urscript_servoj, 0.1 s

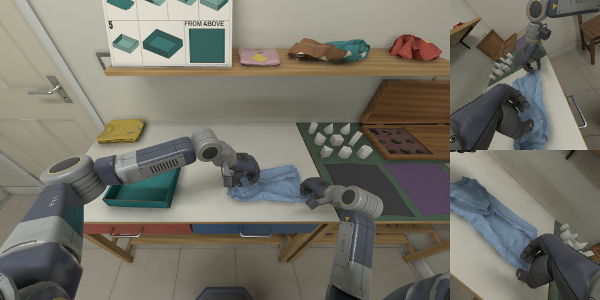R joints 62 7 -37 106 -155 76 149, 453 -312 833, 6 1 -100, 99 14 7, 20, tips 15 30 125, 21 64 125, 4 64 125, -13 65 122, -28 67 109. L joints 21 73 -87 91 75 -54 -4, 456 -72 933, 1 -3 -100, -31 95 -3, 23, tips 15 -28 124, 21 -66 125, 4 -66 125, -13 -66 122, -28 -68 109. Torso joints 583. Base. Head 0 46. Camera 114 -1 1446, 70 0 -72, 0 -100 0
servoj([1.0863, 0.1194, -0.6389, 1.8540, -2.7012, 1.3315, 2.6092]) # right
rq_move(203) # right
set_thumb([0.015, 0.030, 0.125]) # right
set_index([0.021, 0.064, 0.125]) # right
set_middle([0.004, 0.064, 0.125]) # right
set_ring([-0.013, 0.065, 0.122]) # right
set_little([-0.028, 0.067, 0.109]) # right
servoj([0.3726, 1.2704, -1.5155, 1.5858, 1.3167, -0.9496, -0.0765]) # left
rq_move(194) # left
set_thumb([0.015, -0.028, 0.124]) # left
set_index([0.021, -0.066, 0.125]) # left
set_middle([0.004, -0.066, 0.125]) # left
set_ring([-0.013, -0.066, 0.122]) # left
set_little([-0.028, -0.068, 0.109]) # left
set_torso([0.583])
set_base([0.000, 0.000, 0.0000])
set_head([-0.0013, 0.7995])

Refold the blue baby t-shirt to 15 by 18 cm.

servoj([1.0854, 0.1242, -0.6385, 1.8491, -2.6985, 1.3303, 2.6097]) # right
rq_move(204) # right
set_thumb([0.015, 0.029, 0.124]) # right
set_base([0.000, 0.000, -0.0003])
set_head([-0.0008, 0.7970])
